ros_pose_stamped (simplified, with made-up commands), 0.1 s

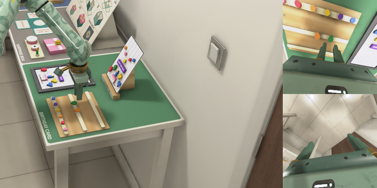R 537 -355 1046, 0 0 -100, 0 100 0, 110. L 347 503 875, 1 0 -100, -50 86 -1, 23. Base. Camera 675 -858 1941, -5 80 -60, 99 14 10
right_pose: {position: {x: 0.5373, y: -0.3552, z: 1.0456}, orientation: {x: 0.000, y: -1.000, z: 0.000, w: 0.000}}
right_gripper: {position: 0.1100}
left_pose: {position: {x: 0.3472, y: 0.5032, z: 0.8747}, orientation: {x: -0.261, y: 0.965, z: -0.002, w: 0.003}}
left_gripper: {position: 0.0229}
base: {forward: 0.0000, left: 0.0000, turn_left: 0.000}

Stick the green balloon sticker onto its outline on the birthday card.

right_pose: {position: {x: 0.5376, y: -0.3553, z: 1.0452}, orientation: {x: 0.000, y: -1.000, z: 0.000, w: 0.000}}
left_pose: {position: {x: 0.3458, y: 0.5021, z: 0.8712}, orientation: {x: -0.257, y: 0.966, z: -0.002, w: 0.003}}
left_gripper: {position: 0.0289}
